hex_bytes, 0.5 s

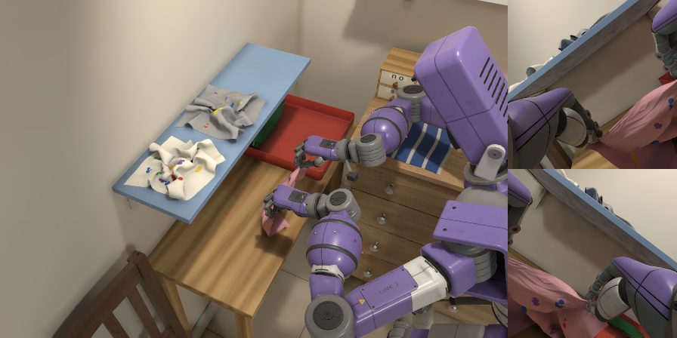R 97 997 933, -42 88 21, -78 -47 40, 0, tips 16 45 122, 21 57 125, 4 54 124, -12 52 122. L 16 999 775, -42 88 21, 78 47 -40, 0, tips 12 -44 124, 23 -46 124, 4 -55 127, -13 -47 121. Base. Camera 1168, -3 73 68, 100 4 0

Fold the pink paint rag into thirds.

800800800800800800FFF800800800800800800800800800800800800800800800800800800FFF8008008008008008008008008008008008007E47FC7FF
